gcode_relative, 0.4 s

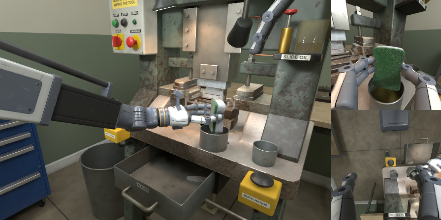R 589 -171 321, 0 0 -100, 0 100 0, 126, tips 0 -75 146, 12 74 147, -12 74 147. L 740 46 113, 76 -65 1, -65 -76 0, 45, tips 0 33 146, 12 -29 148, -12 -29 147. Camera 180 -207 329, 74 59 -33, 62 -78 0

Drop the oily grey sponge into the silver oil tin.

T2 G91 G1 X-0.2 Y0.5 Z-3.9 A0.0 B0.0 C0.0 S74.6
T2 M100 (thumb) 0.0 21.8 0.4
T2 M100 (index) 0.0 -24.2 0.4
T2 M100 (middle) 0.0 -23.4 -0.2
